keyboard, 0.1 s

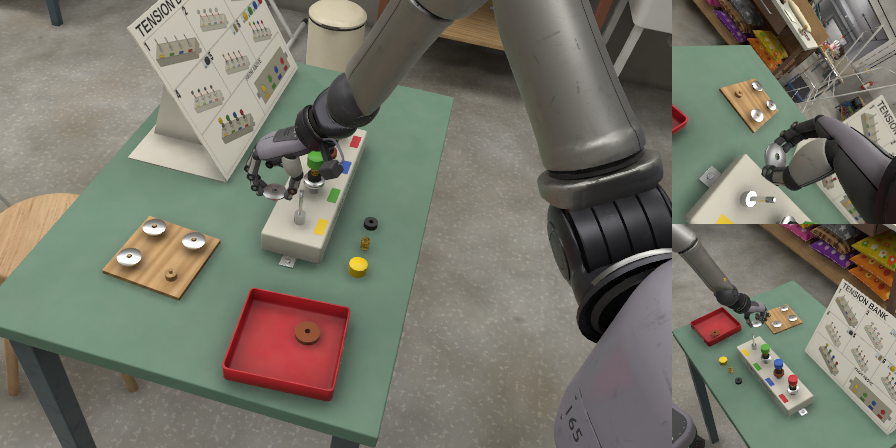R -34 600 670, -1 100 1, -97 -1 25, 28, tips 13 18 104, 20 59 105, 5 59 105, -8 36 47. Base. Camera 724, 7 70 71, 100 -10 0

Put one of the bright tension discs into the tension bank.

> d7 f2 w4 x15
